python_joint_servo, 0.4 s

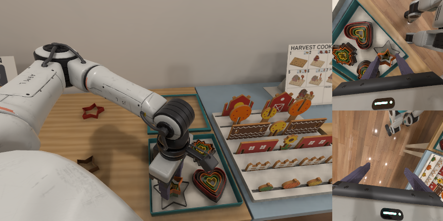R joints 155 78 -117 118 -61 115 -102, 300 -369 324, 0 0 -100, 56 83 0, 128. L joints 87 53 -99 134 -100 83 1, 317 189 59, 0 0 -100, -99 -17 0, 59. Torso joints 398. Base. Head 40 40. Camera 135 55 527, 58 49 -64, 65 -76 0
right.servo_j([2.698, 1.354, -2.048, 2.052, -1.059, 2.014, -1.786])
right.gripper.move(0.128)
left.servo_j([1.518, 0.933, -1.731, 2.333, -1.738, 1.449, 0.015])
left.gripper.move(0.059)
torso.move(0.398)
base.move(0.000, 0.000, 0.000)
head.move(0.701, 0.699)

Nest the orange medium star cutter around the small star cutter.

left.servo_j([1.512, 0.933, -1.734, 2.331, -1.747, 1.445, 0.018])
left.gripper.move(0.051)
head.move(0.700, 0.699)
